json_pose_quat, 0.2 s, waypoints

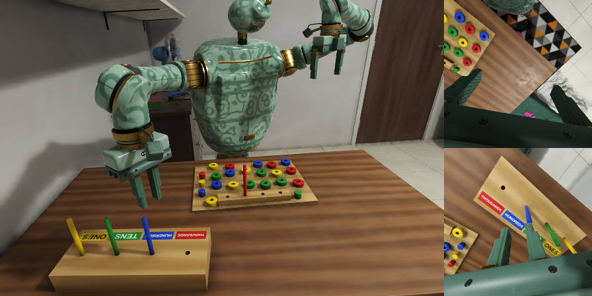R 559 -530 187, 0 2 -100, 38 -93 -2, 24. L 382 162 333, 0 0 -100, 0 100 0, 110. Camera 996 -588 477, -81 42 -42, 48 87 -5
{"right": {"position": [0.559, -0.530, 0.187], "rotation": [0.010, -0.981, -0.192, -0.002], "gripper": 0.024}, "left": {"position": [0.382, 0.162, 0.333], "rotation": [0.002, -0.002, 1.000, 0.002], "gripper": 0.110}}

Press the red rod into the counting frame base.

{"right": {"position": [0.523, -0.429, 0.187], "rotation": [0.008, -0.981, -0.193, -0.004]}, "left": {"position": [0.382, 0.162, 0.332], "rotation": [0.002, -0.004, 1.000, 0.002]}}
